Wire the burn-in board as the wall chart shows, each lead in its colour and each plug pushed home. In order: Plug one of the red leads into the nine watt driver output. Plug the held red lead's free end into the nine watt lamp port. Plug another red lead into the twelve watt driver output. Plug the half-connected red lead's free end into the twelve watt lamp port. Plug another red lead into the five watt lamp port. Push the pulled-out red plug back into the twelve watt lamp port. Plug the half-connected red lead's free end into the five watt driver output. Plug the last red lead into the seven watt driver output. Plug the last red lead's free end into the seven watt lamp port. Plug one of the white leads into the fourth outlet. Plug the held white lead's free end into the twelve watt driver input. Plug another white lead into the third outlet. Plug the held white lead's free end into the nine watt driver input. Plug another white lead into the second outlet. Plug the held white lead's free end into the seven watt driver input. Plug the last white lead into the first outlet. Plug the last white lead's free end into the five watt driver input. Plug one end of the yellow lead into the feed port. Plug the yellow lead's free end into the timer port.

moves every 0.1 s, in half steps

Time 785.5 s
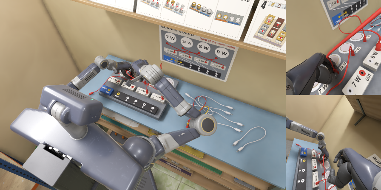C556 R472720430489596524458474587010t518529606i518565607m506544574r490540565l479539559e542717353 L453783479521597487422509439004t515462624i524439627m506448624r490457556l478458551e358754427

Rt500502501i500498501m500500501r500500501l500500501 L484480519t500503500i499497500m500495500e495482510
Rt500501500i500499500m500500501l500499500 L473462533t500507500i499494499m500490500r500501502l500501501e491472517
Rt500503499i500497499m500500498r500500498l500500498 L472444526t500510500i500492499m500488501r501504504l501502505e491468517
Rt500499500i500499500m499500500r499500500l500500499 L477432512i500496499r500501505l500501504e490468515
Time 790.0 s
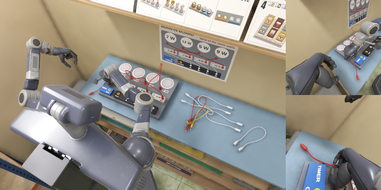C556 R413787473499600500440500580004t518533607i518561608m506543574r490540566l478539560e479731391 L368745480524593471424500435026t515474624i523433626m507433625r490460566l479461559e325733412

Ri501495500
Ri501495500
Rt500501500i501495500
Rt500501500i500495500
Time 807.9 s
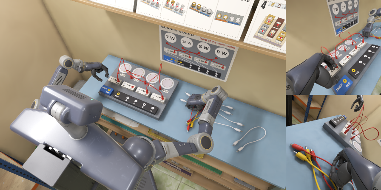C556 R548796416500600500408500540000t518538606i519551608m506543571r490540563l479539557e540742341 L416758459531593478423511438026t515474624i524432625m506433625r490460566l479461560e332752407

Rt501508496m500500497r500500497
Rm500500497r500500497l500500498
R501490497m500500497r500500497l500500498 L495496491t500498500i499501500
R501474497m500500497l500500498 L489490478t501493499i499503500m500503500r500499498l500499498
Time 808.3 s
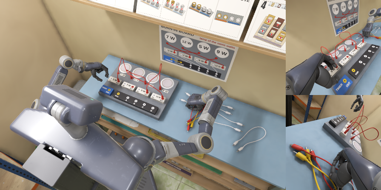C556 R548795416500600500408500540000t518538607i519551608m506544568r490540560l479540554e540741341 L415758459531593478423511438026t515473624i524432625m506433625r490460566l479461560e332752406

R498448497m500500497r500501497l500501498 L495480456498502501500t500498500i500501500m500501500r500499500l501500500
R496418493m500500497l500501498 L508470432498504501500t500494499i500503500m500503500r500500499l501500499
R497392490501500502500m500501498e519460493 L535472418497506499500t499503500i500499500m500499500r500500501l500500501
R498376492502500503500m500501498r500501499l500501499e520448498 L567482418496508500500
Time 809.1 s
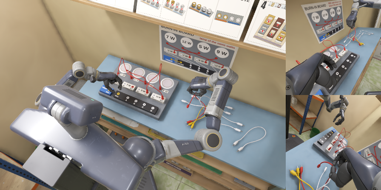C556 R545749415491599505409490540000t518538607i519551608m507545563r490543556l478542551e546725340 L441751430526591469416506447024t515473624i524434625m506434625r490460566l478461560e340748419

R487400501511504526500 L616498433495512499500e591476578
R484420496513504529500 L617500434495512499500e605480570
R480426486514506531500 L617500434493512500500e618480560
R475418478515506533500 L617498434493510500500e621480546
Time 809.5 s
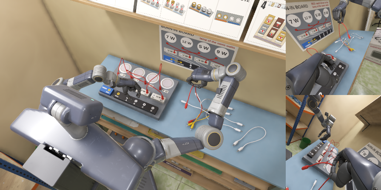C556 R542731415473596513414470542000t518538607i519551608m507545563r490543556l478542551e547721340 L464751417523590463411503454024t515473624i524434625m506434625r490460566l478461560e364743435

R469402472517504532500 L615498435495510499500e628478530
R467382469516504530500 L615500435495512499500e627480517
R467380469513504525500 L616506444495512499500e621484504
R465394470511504522500 L616514460495510499500e613488490
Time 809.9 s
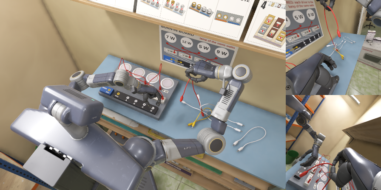C556 R534704409451583526427445539000t518538607i519551608m507545563r490543556l478542551e548721336 L494752400518588456407501464024t515473624i524434625m506434625r490460566l478461560e392738440

R470422469508502516500 L606526490497506499500
R475452466506502513500 L591540522499504498500
R478476467 L572552550499502498500
R479492468502500503500 L555560572499500498500
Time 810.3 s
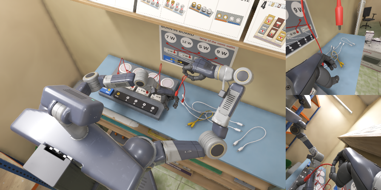C556 R529692402444577531433436538000t518538607i519551608m507545563r490543556l478542551e549722332 L513758401515587453405499468024t515473624i524434625m506434625r490460566l478461560e408738436

R480498475e501514478 L540558578e520514486
R487500482 L533552574e521508488
R491498489 L525540557e521506488
L514526536e515506491
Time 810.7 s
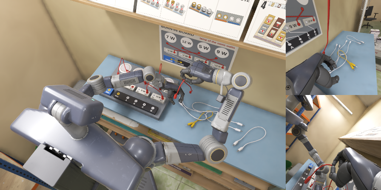C556 R526692398444577531433436537000t518538607i519551608m507545563r490543556l478542551e549724328 L523770417515587452405499468024t515473624i524434625m506434625r490460566l478461560e413740433

L506514517e509504495
L500504507e503500498
hold
hold
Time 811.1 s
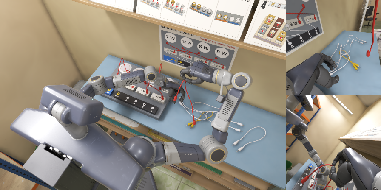C556 R526691397444576531433436537000t518538607i519551608m507545563r490543556l478542551e549724328 L525773420516587453405500468024t515473624i524434625m506434625r490460566l478461560e414741432

R497500499
hold
hold
R495500499 L495498503
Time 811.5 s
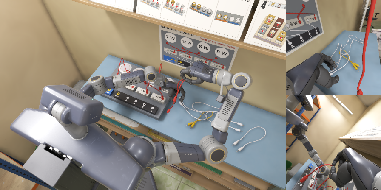C556 R526692397444576531433436537000t518538607i519551608m507545563r490543556l478542551e549724328 L525773420516587453405500468024t515473624i524434625m506434625r490460566l478461560e414741432

hold
hold
hold
hold
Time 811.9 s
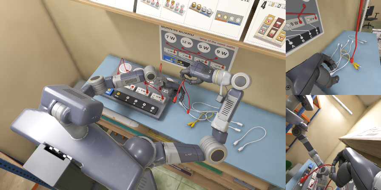C556 R526692397444576531433436537000t518538607i519551608m507545563r490543556l478542551e549724328 L524773421516587453405500468024t515473624i524434625m506434625r490460566l478461560e413741432

hold
hold
hold
hold
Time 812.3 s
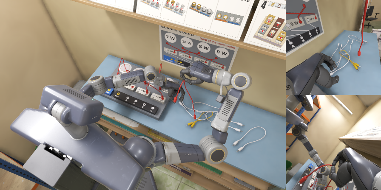C556 R526692397444576531433436537000t518538607i519551608m507545563r490543556l478542551e549724328 L524773421516587453405500468024t515473624i524434625m506434625r490460566l478461560e413741432

hold
hold
hold
hold
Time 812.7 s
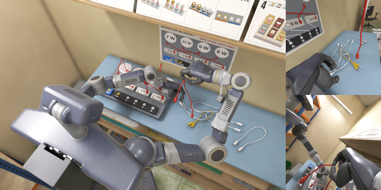C556 R526692397444576531433436537000t518538607i519551608m507545563r490543556l478542551e549724328 L524773421516587453405500468024t515473624i524434625m506434625r490460566l478461560e413741432

hold
hold
hold
hold
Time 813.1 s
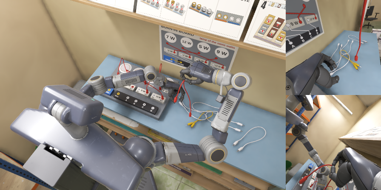C556 R526692397444576531433436537000t518538607i519551608m507545563r490543556l478542551e549724328 L524773421516587453405500468024t515473624i524434625m506434625r490460566l478461560e413741432

hold
hold
hold
hold
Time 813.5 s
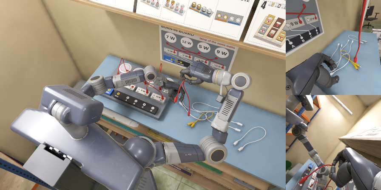C556 R526692397444576531433436537000t518538607i519551608m507545563r490543556l478542551e549724328 L524773421516587453405500468024t515473624i524434625m506434625r490460566l478461560e413741432

hold
hold
hold
hold
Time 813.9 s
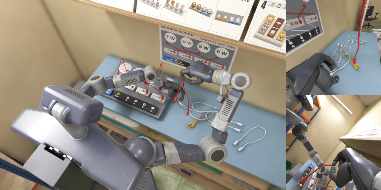C556 R526692397444576531433436537000t518538607i519551608m507545563r490543556l478542551e549724328 L524773421516587453405500468024t515473624i524434625m506434625r490460566l478461560e413741432

hold
hold
hold
hold
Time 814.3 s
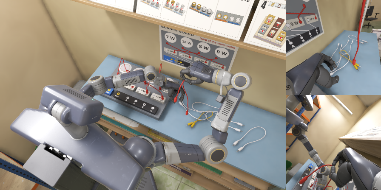C556 R526692397444576531433436537000t518538607i519551608m507545563r490543556l478542551e549724328 L524773421516587453405500468024t515473624i524434625m506434625r490460566l478461560e413741432

hold
hold
hold
hold
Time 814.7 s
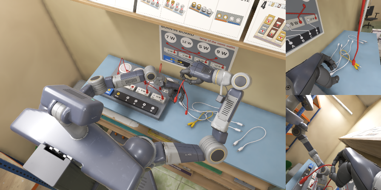C556 R526692397444576531433436537000t518538607i519551608m507545563r490543556l478542551e549724328 L524773421516587453405500468024t515473624i524434625m506434625r490460566l478461560e413741432

hold
hold
hold
hold
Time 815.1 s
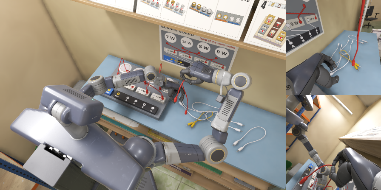C556 R526692397444576531433436537000t518538607i519551608m507545563r490543556l478542551e549724328 L524773421516587453405500468024t515473624i524434625m506434625r490460566l478461560e413741432

hold
hold
hold
hold
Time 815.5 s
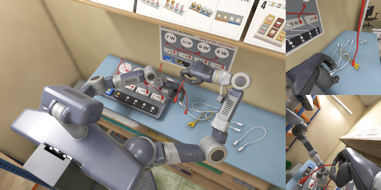C556 R526692397444576531433436537000t518538607i519551608m507545563r490543556l478542551e549724328 L524773421516587453405500468024t515473624i524434625m506434625r490460566l478461560e413741432

hold
L510502489494500501500
L522506478489500504500
L528504457490502503500
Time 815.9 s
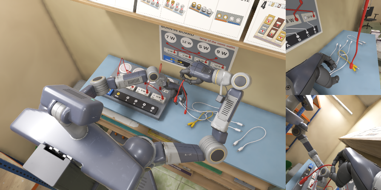C556 R526692397444576531433436537000t518538607i519551608m507545563r490543556l478542551e549724328 L528774417514584448405496468024t515473624i524434625m506434625r490460566l478461560e417740431

L529500443492502502500
L520498448
L509496464
R496498500 L501496483
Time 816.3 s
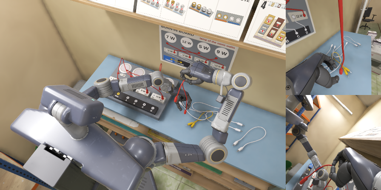C556 R526692397444576531433436537000t518538607i519551608m507545563r490543556l478542551e549724328 L532774407513583446405494469024t515473624i524434625m506434625r490460566l478461560e422740427

hold
hold
hold
L495500496t500498500i500502500m500502500
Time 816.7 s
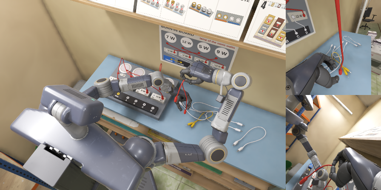C556 R526692398444576531433436537000t518538607i519551608m507545563r490543556l478542551e549724328 L532774407513583446405494469024t515473624i524434625m506434625r490460566l478461560e422740427

L495502491502498499500t500495499i500501500m500501500l501500499
L498500485t500498500i500501500m500502500l501500500
L501498478t500496499i500501500e509494499
L504498479t500501500i500499500m500499500
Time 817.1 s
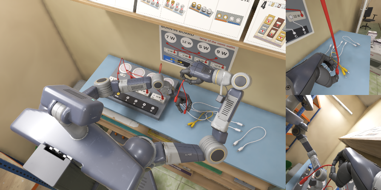C556 R526692397444576531433436537000t518538607i519551608m507545563r490543556l478542551e549724328 L533774404514583447405495468018t515469624i524436625m506436625r490460566l479461560e422740427

L503496486t500496499i500502500m500501500r500500499l500500499
Lt500502500i500501500m500500501r499500500l499500500
L496498498m500501500
Lt500499501i500503500m500503500r500500501
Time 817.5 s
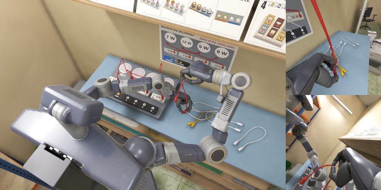C556 R526692397444576531433436537000t518538607i519551608m507545563r490543556l478542551e549724328 L533774403514583447405495468019t515470624i524436625m506436625r490460566l478461560e423740427

Li500504500m500505500l501500500
Lt500496500i500504500m500505500
Lt500495500i500504500m500505500
Li500504500m500505500
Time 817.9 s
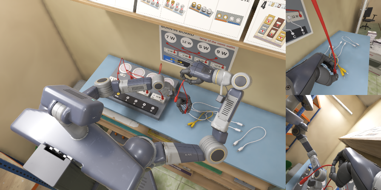C556 R526692397444576531433436537000t518538607i519551608m507545563r490543556l478542551e549724328 L533774403514583447405495468009t515466624i524441625m506442626r490460566l479461560e423740427

Lt500496500i500504500m500505500
Lt500501500i500505500m500500499
Lt500495498i500501499m500502498r500500499
Lt501489497i499502499m499504498r500500498l500500498
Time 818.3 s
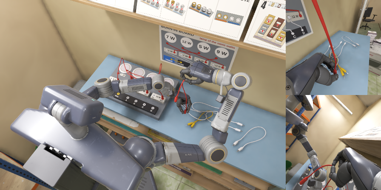C556 R526692397444576531433436537000t518538607i519551608m507545563r490543556l478542551e549724328 L533774403514583447405495468007t515466624i524444625m507443625r490460566l479461559e423740427

Lt501486496i499502498m499506498r500500497
Lt501490497m500505498r500500497l501500497
Li499505499r500500497
Li499505499r500500497l501499498
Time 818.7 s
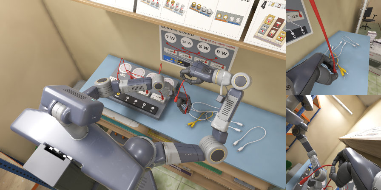C556 R526692397444576531433436537000t518538607i519551608m507545563r490543556l478542551e549724328 L533774403514583447405495468006t516464624i524443625m507443625r490460562l479461556e423740427

Lr500500497l500500498
hold
R495500499 L495498499t500490497m499506498r500500497l500500498
R489504502 L484496500503500501500i499505498l500499498
R483510503 L467494503503498501500r500499497l500499498
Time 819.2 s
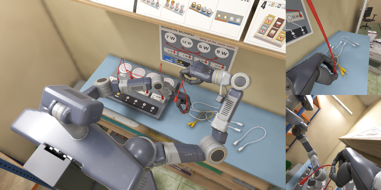C556 R525692397444576531433435537000t518538607i519551608m507545563r490543556l478542551e549725328 L533774403514584447405495468006t515464624i524443626m506443626r490460559l479460554e422740428

R468522505 L439490507504494500500l500499498
R454534509 L413486510507492500500t501489496m500506497e423510535
R439546516 L391482517509490499500t501488496i499505498r499499499l500499499e405510536
R428554520501500502500 L376482519510488501500e391514528
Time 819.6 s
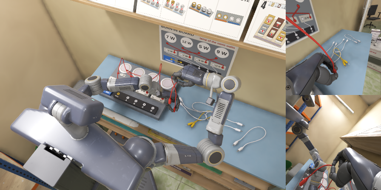C556 R516700400444577531433436537000t518538607i519551608m507545563r490543556l478542551e547733328 L514771406517586453408498461005t515464624i524444625m506443626r490459557l478459551e405743435

R417558524 L372484521511488503500r499498499e389514518
R412556528 L373484523512488500500e388512507
R411548530501500502500 L377486528512488500500e386510496
R413538534 L380490537511488503500e387508486
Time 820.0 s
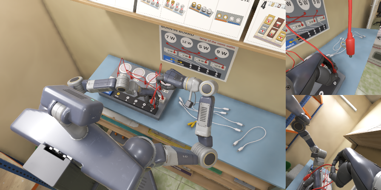C556 R497713407443576531434435537000t518538607i519551608m507545563r490543556l478542551e542745329 L487768412522590463412502452005t515464624i524444625m506443625r490457556l478458551e379746436

R415526537 L386496548511488503500e388506477
R416514539503502501500 L391498556511488503500e390504468
R420506539 L401498572511488503500e397498461
R428502536501500502500 L412498586510488501500e412494459
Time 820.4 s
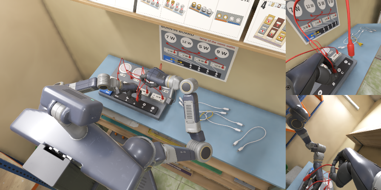C556 R479717416442575532435434537000t518538607i519551608m507545563r490543556l478542551e539747337 L463767425525593473418506443005t515464624i524444625m506443625r490457556l478458551e354747429

R441498531 L434500600510490501500e439490472
R456498524 L458500609508492502500
R470498516 L484502598505494501500
R480500510501502502500 L505506581504496502500
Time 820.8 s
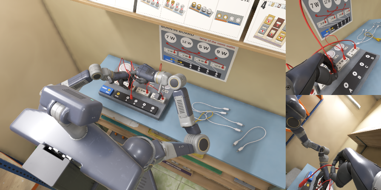C556 R468717422442575532435434537000t518538607i519551608m507545563r490543556l478542551e537746344 L453768448526594480422509439005t515464624i524444625m506443625r490457556l478458551e346745426

R489500502 L514516555503498501500
L514526531
L508524514e508504502
L503516501
